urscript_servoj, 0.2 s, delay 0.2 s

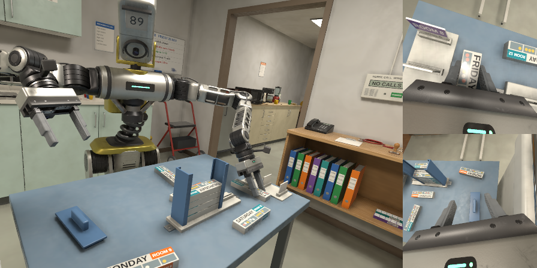R joints 120 89 -109 130 -94 55 16, 430 -279 1067, 62 33 -72, 47 -88 0, 66. L joints 86 58 -112 103 -136 54 79, 531 308 860, 56 12 -82, 21 -98 0, 41. Torso joints 416. Base. Camera 989 -334 1232, -77 59 -24, 57 81 13
servoj([2.0891, 1.5522, -1.9059, 2.2624, -1.6423, 0.9578, 0.2759]) # right
rq_move(102) # right
servoj([1.5004, 1.0101, -1.9482, 1.8041, -2.3807, 0.9338, 1.3834]) # left
rq_move(160) # left
set_torso([0.416])
set_base([0.000, 0.000, 0.0000])

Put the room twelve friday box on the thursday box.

servoj([2.0892, 1.5531, -1.9058, 2.2629, -1.6422, 0.9578, 0.2755]) # right
servoj([1.5858, 1.0530, -1.9033, 1.8668, -2.2783, 1.0166, 1.3009]) # left
rq_move(176) # left
set_base([0.000, 0.000, 0.0001])
